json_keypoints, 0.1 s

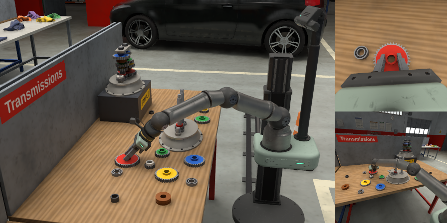R 506 -688 30, 10 -66 -74, -99 -15 0, 33. Camera 1920 -252 863, -91 -16 -39, -17 99 -2
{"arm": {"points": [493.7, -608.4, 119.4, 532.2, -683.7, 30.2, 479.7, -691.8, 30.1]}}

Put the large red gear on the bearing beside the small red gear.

{"arm": {"points": [493.7, -608.4, 122.4, 527.2, -684.5, 33.2, 484.6, -691.0, 33.1]}}
